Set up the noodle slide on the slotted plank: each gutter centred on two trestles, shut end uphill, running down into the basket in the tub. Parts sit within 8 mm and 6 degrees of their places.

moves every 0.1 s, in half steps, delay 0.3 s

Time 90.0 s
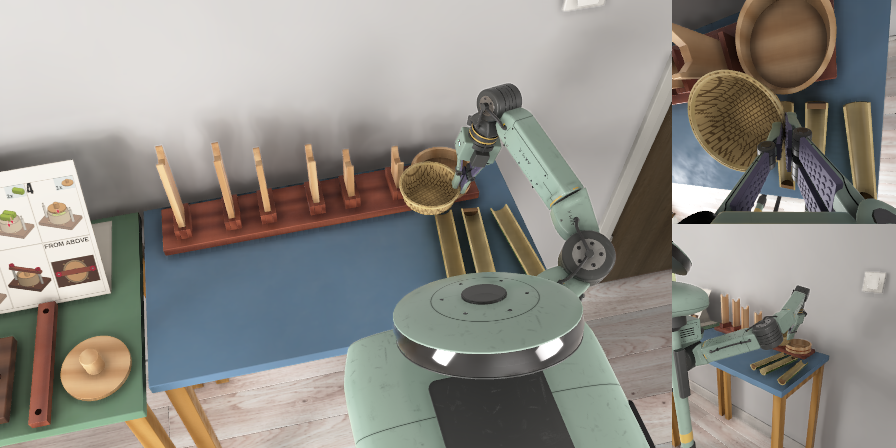C552 R564800514476597499597524501002e608769433

R517516575
R516522562
R515520542
R512514525
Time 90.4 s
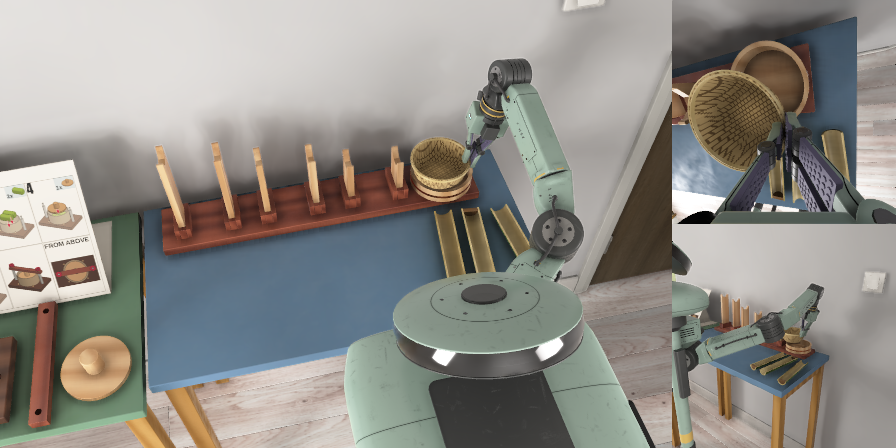C552 R570799531476597499597524501002e597770446

R508508513
R504504508
R501502503
hold
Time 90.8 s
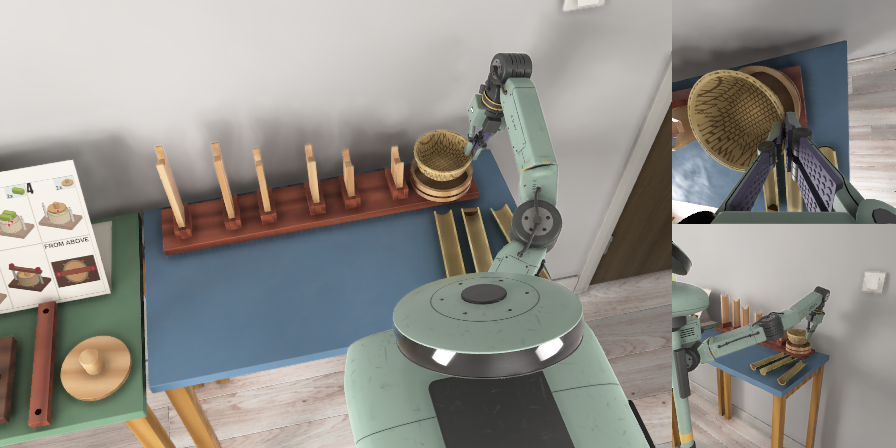C552 R573803539477597499597523501002e589772454

hold
hold
R500506500
R500514500
R500526500
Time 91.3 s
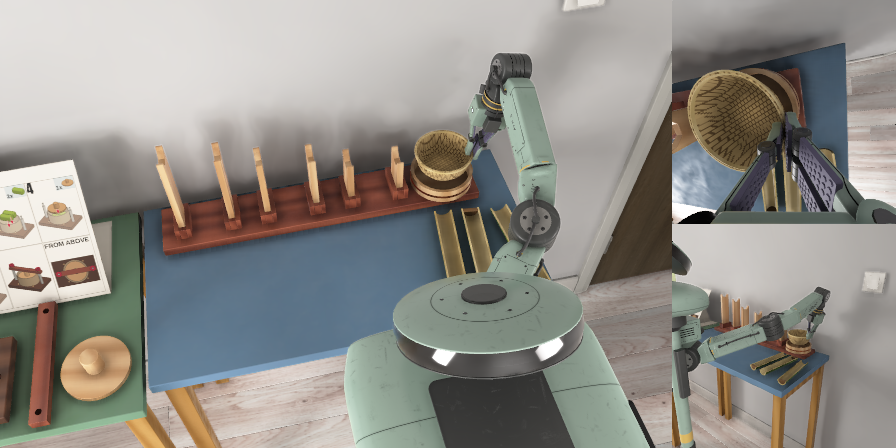C552 R573803540477597500597523501002e589772454

R500532500
R500534500
R500530500
R500520500
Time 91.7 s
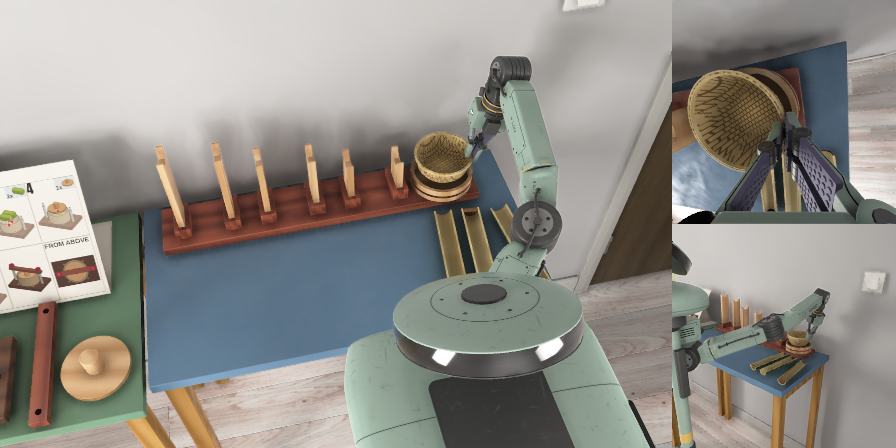C552 R573805540477597500597523501002e590773454

R500514500
hold
R502504501500500500517
hold
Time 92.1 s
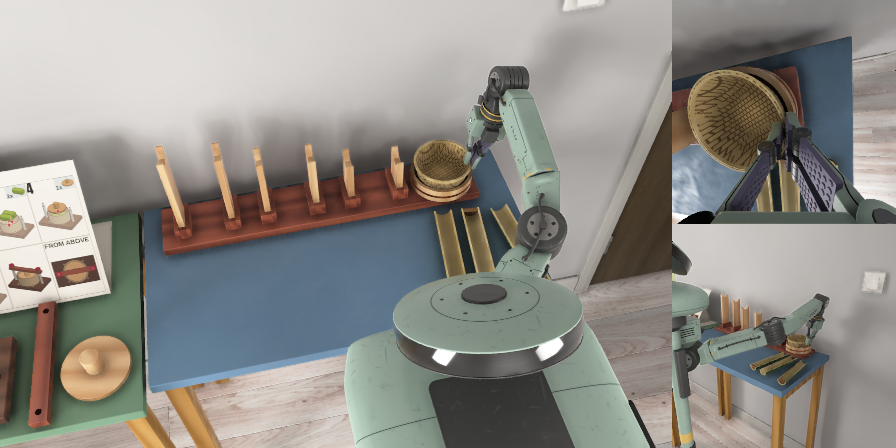C552 R573812540477597500597523501002e593776453

R500502500
hold
hold
hold
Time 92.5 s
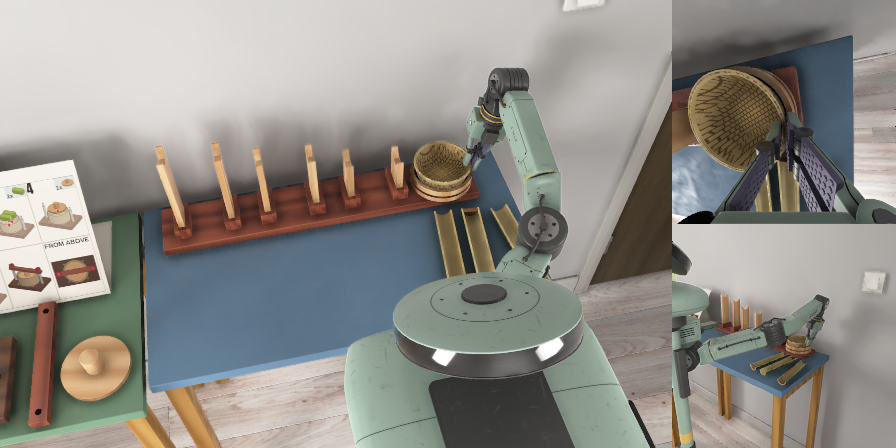C552 R573813540477597500597523501008e593777453

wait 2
R500498500
R502494501
R503488499
R505480496
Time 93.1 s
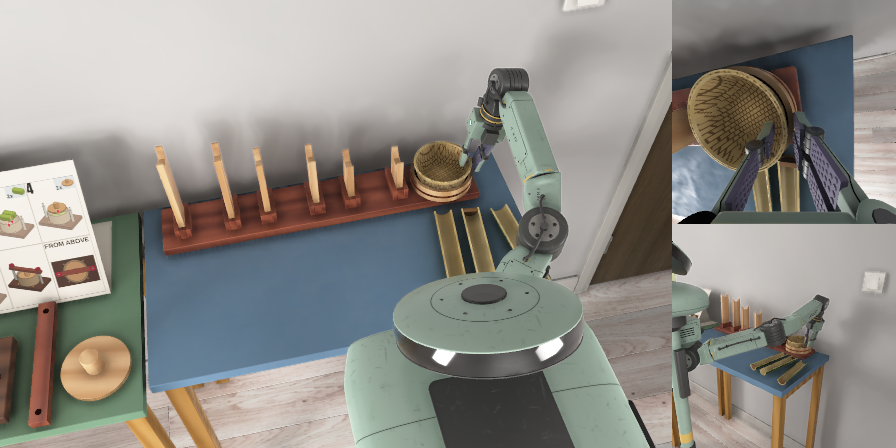C552 R573813540477597500597523501023e593777453

R510474490500498500500
R518476471499496497500
R527484450500494493535
R536494427501490491500
